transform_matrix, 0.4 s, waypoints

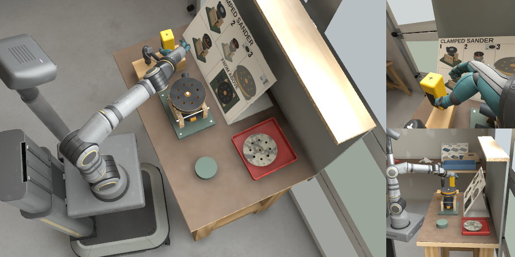R 358 374 214, -17 75 -64, 98 22 0, 64, tips 13 1 104, 18 77 106, 3 78 105. Base. Camera 290 -395 1586, 6 32 -95, 99 -16 1
matrix: -0.142 0.975 -0.168 0.358 0.626 0.221 0.748 0.374 0.766 0.001 -0.642 0.214; gripper: 0.064; thumb: 0.013 0.001 0.104; index: 0.018 0.077 0.106; middle: 0.003 0.078 0.105
base: 0.000 0.000 0.000

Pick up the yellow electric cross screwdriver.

matrix: -0.107 0.987 -0.122 0.347 0.629 0.162 0.761 0.417 0.770 0.004 -0.638 0.176; index: 0.018 0.078 0.106
